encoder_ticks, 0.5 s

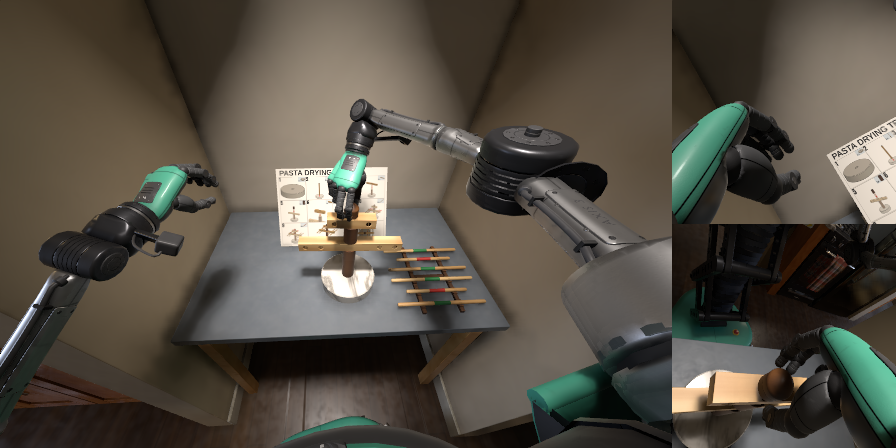R joints 91 25 -94 46 125 -104 -115, 524 -176 314, 0 -1 -100, -75 66 -1, 45, tips 15 16 124, 24 77 126, 6 77 125, -10 40 66, -21 39 59. L joints 14 37 -14 122 29 -32 20, 547 134 402, 68 -39 -63, -61 19 -77, 20, tips 15 -30 125, 21 -64 125, 4 -64 125, -12 -65 122, -28 -67 109. Torso joints 365. Base. Head -15 40. Camera 93 -22 670, 72 -19 -67, -25 -97 1
3087,2337,979,2573,3472,867,745,45,15,16,124,24,77,126,6,77,125,-10,40,66,-21,39,59,2211,2464,1889,3439,2380,1686,2271,20,15,-30,125,21,-64,125,4,-64,125,-12,-65,122,-28,-67,109,365,0,0,2048,1881,2508

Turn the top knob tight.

3087,2355,981,2603,3471,874,756,35,15,22,124,24,70,126,6,71,125,-10,40,66,-21,39,59,2211,2465,1889,3438,2381,1686,2271,20,15,-29,125,21,-65,126,4,-64,125,-12,-65,122,-27,-68,109,365,0,0,2048,1881,2508
